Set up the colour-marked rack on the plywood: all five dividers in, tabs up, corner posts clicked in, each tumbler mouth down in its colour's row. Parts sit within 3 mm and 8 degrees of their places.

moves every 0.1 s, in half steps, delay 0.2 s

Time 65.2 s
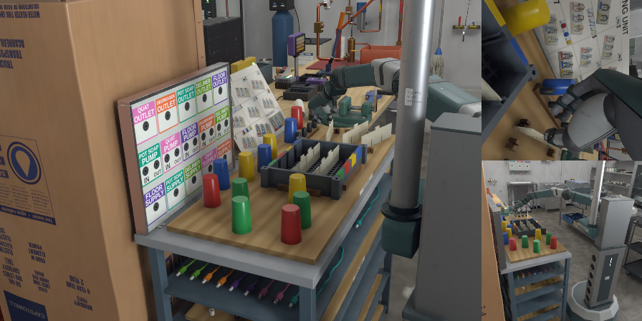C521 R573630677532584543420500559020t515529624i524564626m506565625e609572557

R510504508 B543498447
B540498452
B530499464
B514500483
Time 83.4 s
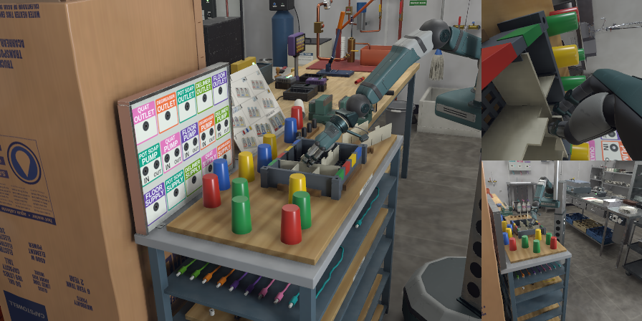C521 R551647617443580519450485415000t514540624i523552625m506554625e659559666

hold
hold
Rt502510497i499494498m500496498
Rt501503499i499498499m500499499
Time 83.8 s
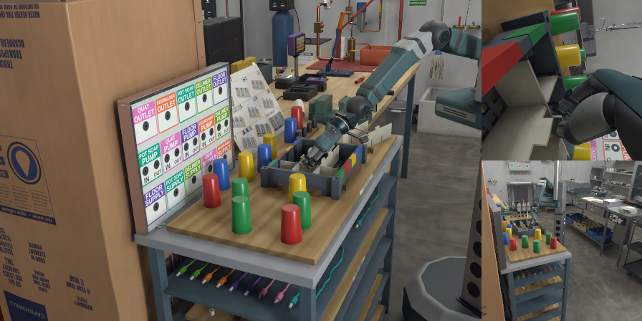C521 R551647617443580519450484415000t514539624i524552625m506555625e659559666

Rt500499500i500501500m500501500
Rt500497500i500503500m500503500
Rt500495500i500505500m500505500
Rt501494500i500508500m500505500
Rt501497500i500506500m500503500
Ri500503500
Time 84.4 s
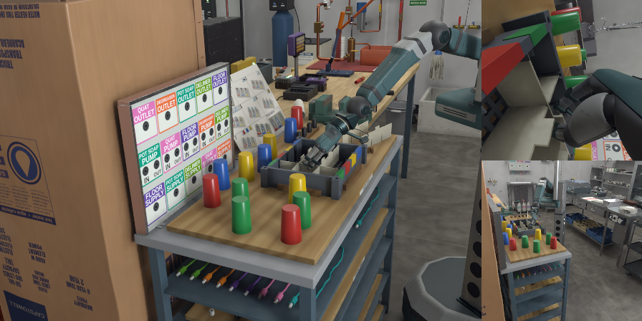C521 R551648617443580519450485415007t514535624i524556625m506558625e659559666

R500494500
R500474500
R499450502
R495430515500502500500
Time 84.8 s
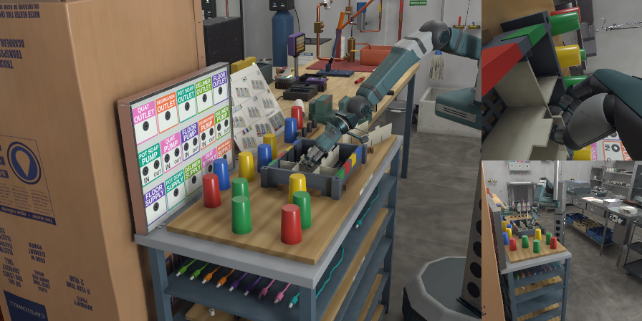C521 R551647617443580519450485415012t515533624i524560625m506560625e659559666

R487426532501504498500t500496500i500504500m500504500
R476446557503508497500
R465470579504512495500
R459488590504514493500
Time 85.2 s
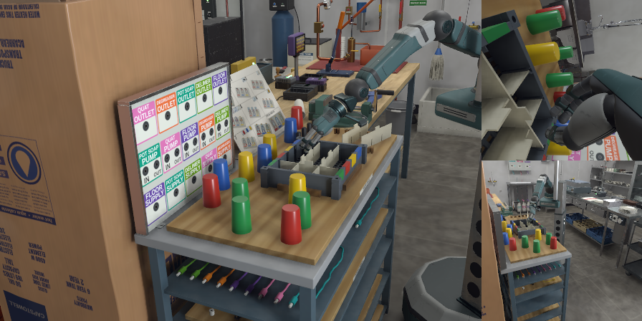C521 R548632624445580521447486416018t515531624i524563625m506563625e662551670

R459496592504512493500
R460500592504512495500
R460498592504512495500
R459498592504512493500
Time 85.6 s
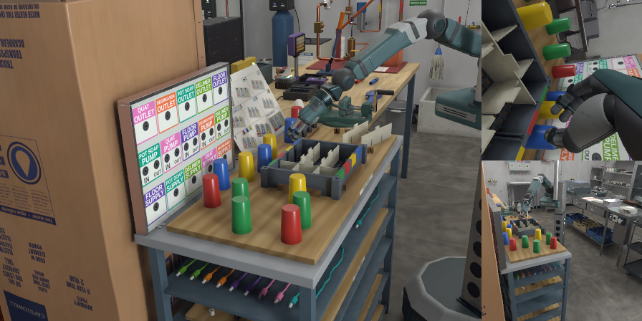C521 R540630643451582529439491422020t515530624i524564625m506564625e658552677

R459500592504512493500
R459500592504512495500
R461500590504512495500
R469498574502510494500
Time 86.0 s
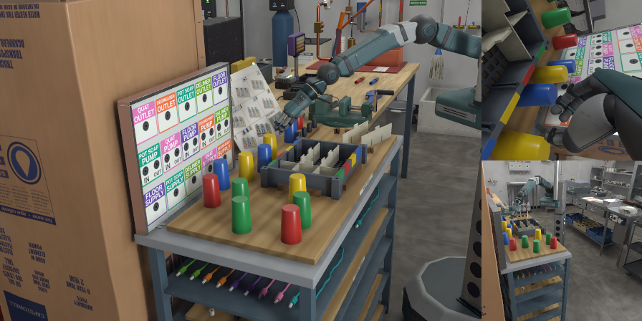C521 R532630663458584536431496427020t515530624i524564625m506564625e654558684

R477498556501508496500
R488498530
R496500511
hold
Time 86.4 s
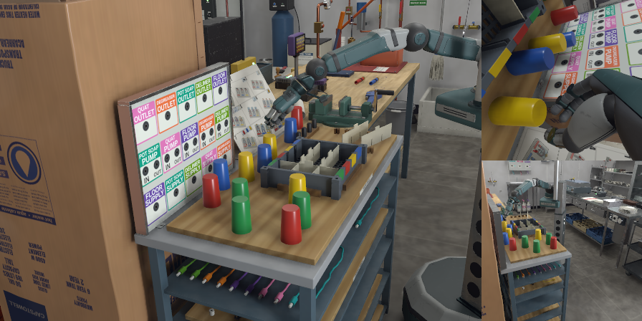C521 R527630675463584539427499431020t515530624i524564625m506564625e651564689

hold
B499500499
B495500495
B488500487
B479500480
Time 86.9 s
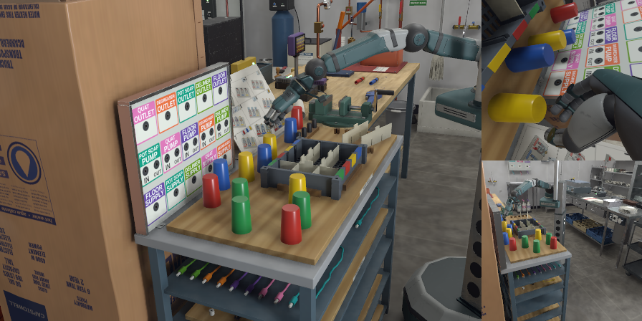C521 R527630676463584539427499432020t515530624i524564625m506564625e651564689

B471500476
R503498499 B463500470
R502498501 B456501461
B449501451
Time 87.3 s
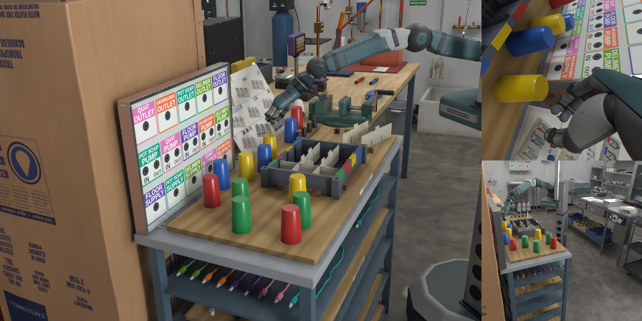C521 R530630686466584542421499439020t515530624i524564625m506564625e656564687

R501500503 B444502444
B439502437
R499500502500500500500 B436502432
B433503428
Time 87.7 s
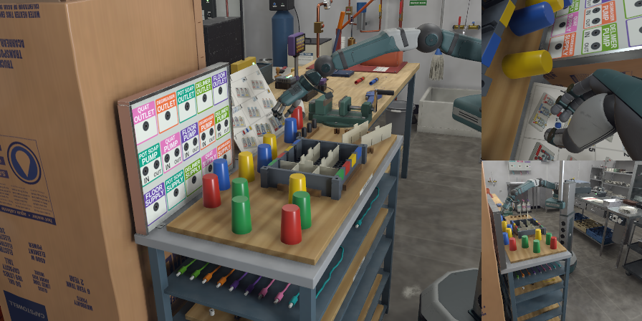C521 R538630697473584547413499451020t515530624i524564625m506564625e662564681

B431504423
R502500501 B430504422
B431504423
B432504423
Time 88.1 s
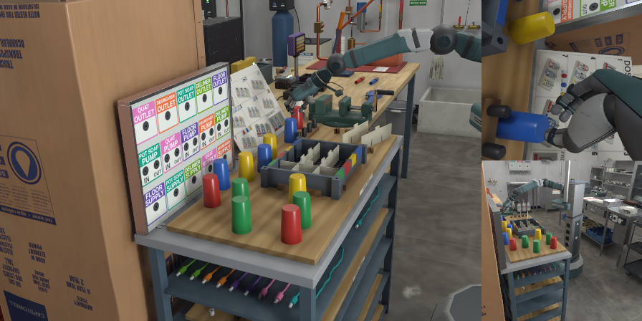C521 R553630712484584552404499471020t515530624i524564625m506564625e670564669

R499500502 B435504425
B438504429
B443503435
B447503442
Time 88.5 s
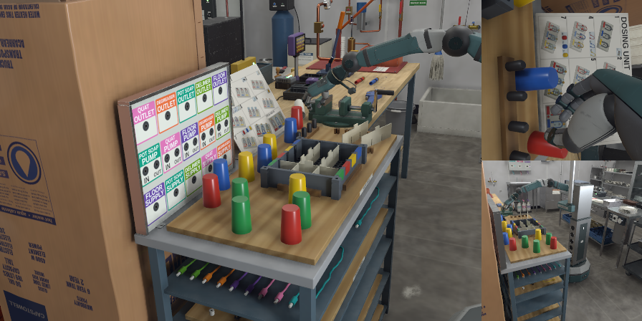C521 R575630726498584554400499496020t515530624i524564625m506564625e678564653

R500500500 B453502447
B461502456
B468501464
R499500502 B476501473
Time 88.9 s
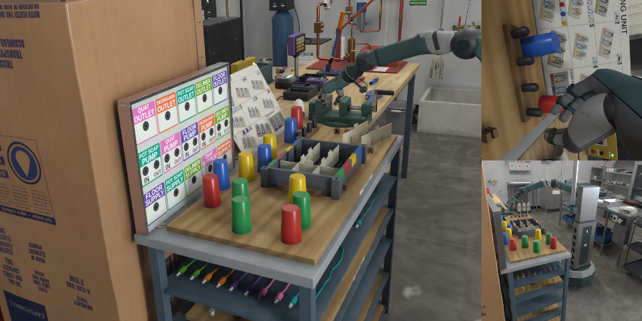C521 R591630731507584554401499513020t515530624i524564625m506564625e680564643

R498500499 B485501483
R498500499 B493501491
R500500500
hold
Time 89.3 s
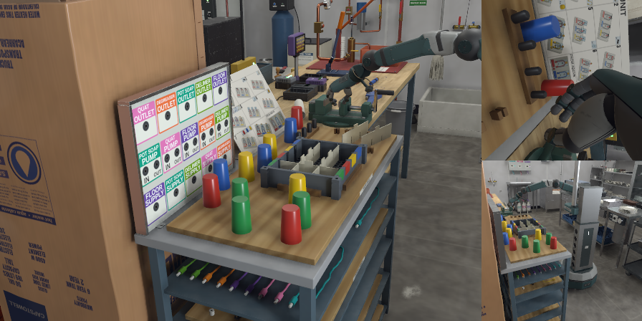C521 R597630732510584553402499520020t515530624i524564625m506564625e679564639

hold
hold
hold
hold
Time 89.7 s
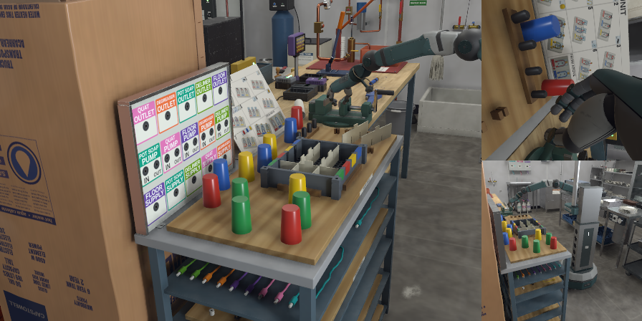C521 R597630733510584553402499520020t515530624i524564625m506564625e679564639

hold
hold
B500500500
B497500498
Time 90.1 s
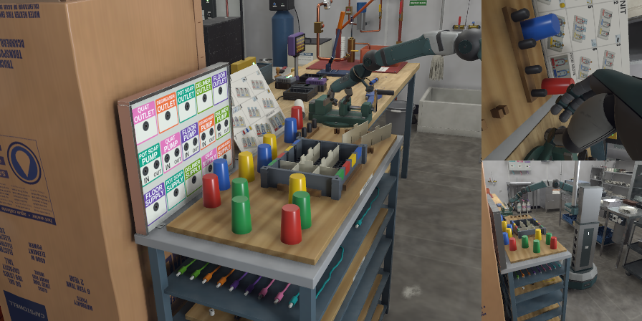C521 R598630733510584553402499520020t515530624i524564625m506564625e680564639

B490500493
B481500488
B472500486
B464500483
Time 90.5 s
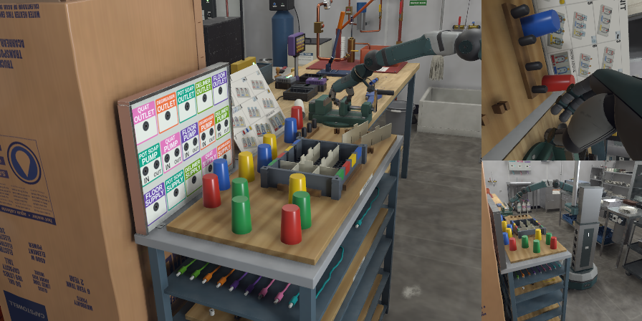C521 R601630734512584552403499523020t515530624i524564625m506564625e680564637

B457500477
R502498501 B450501470
B444501464
B440502461
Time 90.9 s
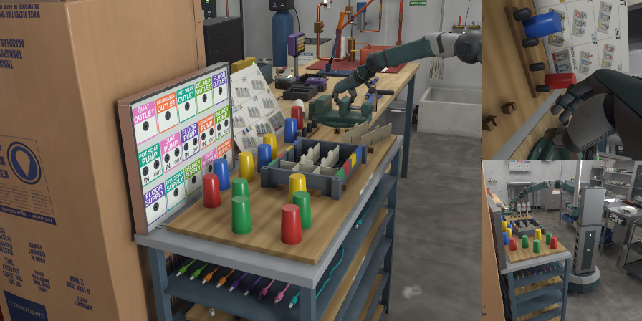C521 R603630728516584551405499530020t515530624i524564625m506564625e674564626

R501500498 B436502458
B433502456
R500500500 B430502455
B430503453
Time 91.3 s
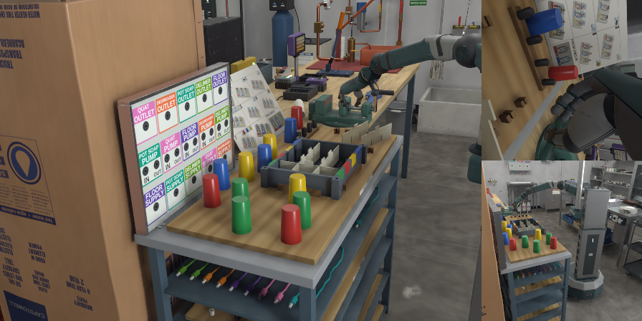C521 R607630721521584549409499541020t515530624i524564625m506564625e669564614

B430503452
B431503455
B434502458
B437502458
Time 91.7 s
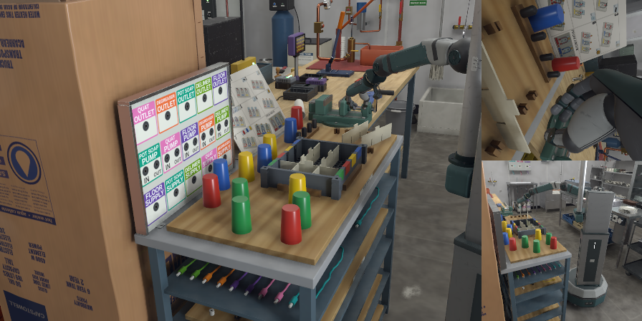C521 R612630710529584546416499555020t515530624i524564625m506564625e655564593

B442502460
B447502464
B452502469
B460501474
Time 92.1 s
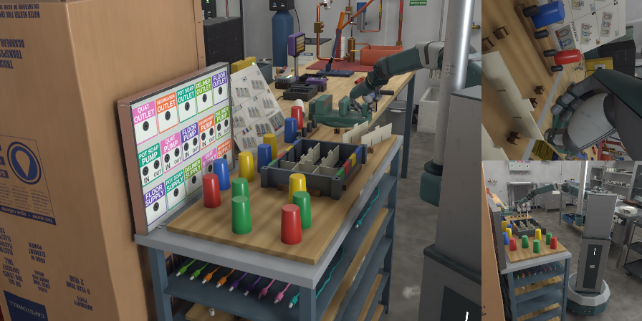C521 R615630702534584542423499564020t515530624i524564625m506564625e643564580

R500500500 B468501480
B476501484
R500500500 B484501489
B493500496
